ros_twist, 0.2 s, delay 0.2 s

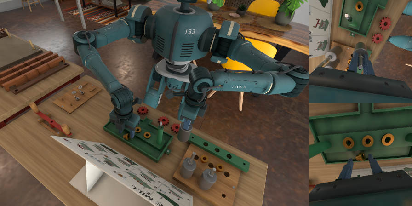R 499 -62 859, 1 0 -100, 2 100 0, 46. L 431 169 968, 1 0 -100, -100 5 -1, 16. Base. Camera 846 181 1475, -66 -24 -72, -38 92 5

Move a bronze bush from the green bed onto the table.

right_twist: {linear: {x: 0.002, y: 0.002, z: -0.018}, angular: {x: 0.02, y: 0.01, z: -0.02}}
right_gripper: {position: 0.046}
left_twist: {linear: {x: 0.000, y: 0.000, z: 0.000}, angular: {x: 0.00, y: 0.00, z: 0.00}}
left_gripper: {position: 0.000}
cmd_vel: {linear: {x: 0.000, y: 0.000}, angular: {z: 0.00}}
